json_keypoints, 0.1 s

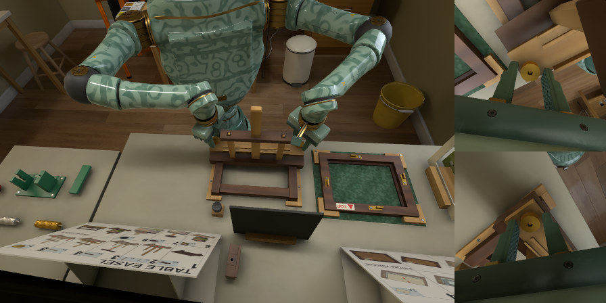R 404 -42 939, -11 8 -99, -77 62 14, 33. L 474 225 939, -15 -2 -99, -83 -55 13, 33. Base. Camera 923 -26 1584, -58 2 -81, 14 99 -8
{"right": {"points": [417.3, -52.3, 1057.5, 424.4, -59.0, 935.0, 383.8, -26.0, 942.3]}, "left": {"points": [492.0, 226.5, 1057.9, 452.4, 210.1, 942.8, 496.3, 239.0, 935.7]}, "base": [0.0, 0.0, 0.000]}

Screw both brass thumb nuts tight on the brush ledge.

{"right": {"points": [416.7, -52.7, 1057.6, 429.5, -47.6, 935.5, 378.2, -37.0, 942.0]}, "left": {"points": [491.5, 226.4, 1058.6, 461.0, 201.7, 942.2, 487.0, 247.7, 937.7]}, "base": [-0.1, 0.0, 0.000]}
